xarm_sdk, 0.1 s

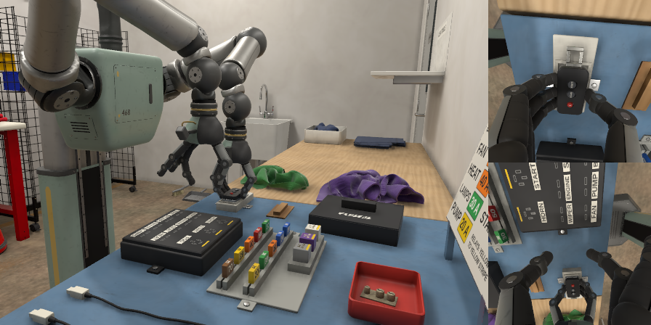R 432 -170 115, 0 -1 -100, -100 3 0, 51, tips 0 -35 145, 23 102 129, 0 33 147, -23 103 129. L 437 -3 41, -4 0 -100, 100 -3 -4, 36, tips 0 29 145, 23 -24 146, 0 -24 146, -23 -24 146. Base. Camera 793 -901 324, -33 92 -20, 94 34 1
right.set_servo_cartesian([431.6, -170.2, 114.9, 179.9, -0.4, -91.7])
right.set_gripper_position(340)
right.move_thumb(0.0, -35.0, 145.3)
right.move_index(23.0, 102.2, 129.3)
right.move_middle(0.0, 33.2, 147.0)
right.move_ring(-23.0, 102.8, 128.8)
left.set_servo_cartesian([436.9, -3.4, 41.3, -177.8, -0.1, 88.3])
left.set_gripper_position(240)
left.move_thumb(0.0, 29.5, 144.6)
left.move_index(23.0, -23.9, 146.3)
left.move_middle(0.0, -23.8, 146.3)
left.move_ring(-23.0, -23.6, 146.4)
base.move(0.0, 0.0, 0.0)

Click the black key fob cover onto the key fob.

right.set_servo_cartesian([432.4, -170.5, 115.0, 179.8, -0.4, -91.7])
right.set_gripper_position(341)
right.move_thumb(0.0, -34.9, 145.4)
right.move_index(23.0, 102.5, 129.0)
right.move_middle(0.0, 33.1, 147.1)
right.move_ring(-23.0, 103.1, 128.6)
left.set_servo_cartesian([436.4, -3.1, 42.4, -177.8, -0.2, 88.3])
left.set_gripper_position(141)
left.move_thumb(0.0, 3.8, 135.8)
left.move_index(23.0, -10.4, 143.0)
left.move_middle(0.0, -10.3, 143.0)
left.move_ring(-23.0, -10.2, 143.0)
base.move(-0.1, -0.1, 0.0)
